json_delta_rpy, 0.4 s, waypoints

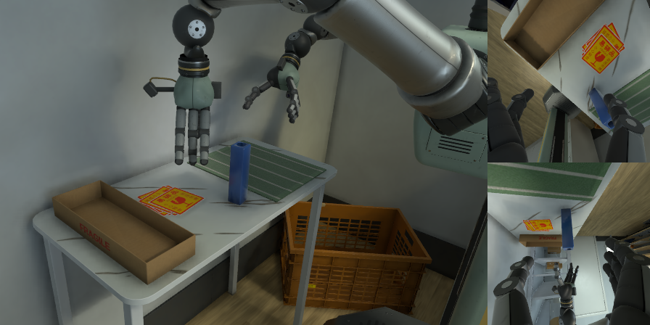R 501 21 217, -3 77 -64, -100 -4 0, 114, tips 0 -67 146, 23 65 147, 0 65 147, -23 65 147. L 524 339 209, 0 -3 -100, 54 -84 2, 113, tips 0 67 146, 23 -103 129, 0 -64 147, -23 -103 129. Base. Camera 85 960 516, 42 -81 -41, -87 -48 6

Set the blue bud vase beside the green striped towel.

{"right": {"position": {"x": -2.1, "y": 23.5, "z": -41.3}, "rotation": {"roll": 10.4, "pitch": 0.2, "yaw": 0.1}, "grip": 0.73, "thumb": {"thumb_x": 0.0, "thumb_y": 12.1, "thumb_z": -0.5}, "index": {"index_x": 0.0, "index_y": -11.1, "index_z": -0.5}, "middle": {"middle_x": 0.0, "middle_y": -11.1, "middle_z": -0.5}, "ring": {"ring_x": 0.0, "ring_y": -11.1, "ring_z": -0.5}}, "left": {"position": {"x": 4.4, "y": -15.6, "z": 0.2}, "rotation": {"roll": -1.6, "pitch": 0.4, "yaw": 17.4}, "grip": 0.67, "thumb": {"thumb_x": 0.0, "thumb_y": -13.0, "thumb_z": -0.6}, "index": {"index_x": 0.0, "index_y": -0.8, "index_z": -0.2}, "middle": {"middle_x": 0.0, "middle_y": 16.9, "middle_z": -0.6}, "ring": {"ring_x": 0.0, "ring_y": 0.2, "ring_z": 0.3}}, "base": {"forward": -0.1, "left": -0.1, "turn_left": 0.0}}
